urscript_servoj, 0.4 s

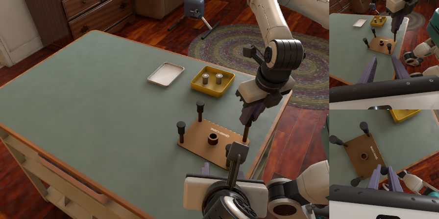R joints 110 20 -97 121 -79 94 -21, 338 -91 106, 13 -23 -96, -87 -50 0, 22. L joints 95 69 -89 110 134 -63 -57, 418 144 174, 0 -77 -64, -100 0 0, 48. Torso joints 225. Base. Camera 449 497 689, 16 -71 -69, -99 -16 -7
servoj([1.9254, 0.3465, -1.6976, 2.1172, -1.3796, 1.6473, -0.3650]) # right
rq_move(211) # right
servoj([1.6605, 1.2021, -1.5472, 1.9180, 2.3366, -1.1070, -0.9899]) # left
rq_move(159) # left
set_torso([0.225])
set_base([0.000, 0.000, 0.0000])

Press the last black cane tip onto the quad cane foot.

servoj([1.9059, 0.3445, -1.7164, 2.1241, -1.4075, 1.6316, -0.3564]) # right
rq_move(218) # right
set_base([0.000, 0.000, -0.0002])
